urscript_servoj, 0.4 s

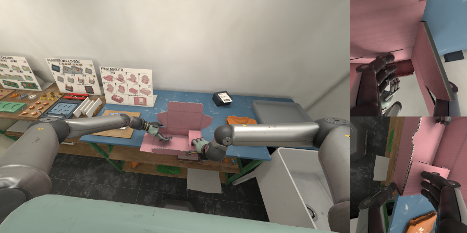R joints 76 36 -105 125 -63 -48 149, 445 -92 898, 43 14 -89, 83 32 45, 53, tips 0 -36 145, 23 35 146, 0 35 146, -23 35 147. L joints 62 44 -101 78 -16 35 -61, 561 93 865, 9 -87 -49, 96 -5 26, 51, tips 0 34 145, 23 -39 148, 0 -34 146, -23 -34 147. Torso joints 815. Base. Head 6 49. Camera 133 9 1538, 65 7 -76, 10 -99 0
servoj([1.3210, 0.6348, -1.8386, 2.1889, -1.1074, -0.8368, 2.6018]) # right
rq_move(147) # right
set_thumb([0.000, -0.036, 0.145]) # right
set_index([0.023, 0.035, 0.146]) # right
set_middle([0.000, 0.035, 0.146]) # right
set_ring([-0.023, 0.035, 0.147]) # right
servoj([1.0902, 0.7762, -1.7668, 1.3596, -0.2732, 0.6084, -1.0715]) # left
rq_move(152) # left
set_thumb([0.000, 0.034, 0.145]) # left
set_index([0.023, -0.039, 0.148]) # left
set_middle([0.000, -0.034, 0.146]) # left
set_ring([-0.023, -0.034, 0.147]) # left
set_torso([0.815])
set_base([0.000, 0.000, 0.0000])
set_head([0.1045, 0.8542])

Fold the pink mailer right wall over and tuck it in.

servoj([1.3165, 0.6237, -1.8357, 2.1717, -1.1162, -0.8172, 2.6157]) # right
set_index([0.023, 0.034, 0.146]) # right
servoj([1.0690, 0.7703, -1.7667, 1.3472, -0.2540, 0.6020, -1.0808]) # left
rq_move(150) # left
set_thumb([0.000, 0.036, 0.145]) # left
set_index([0.023, -0.035, 0.146]) # left
set_middle([0.000, -0.035, 0.147]) # left
set_ring([-0.023, -0.035, 0.147]) # left
set_base([0.000, 0.000, 0.0001])
set_head([0.1070, 0.8541])
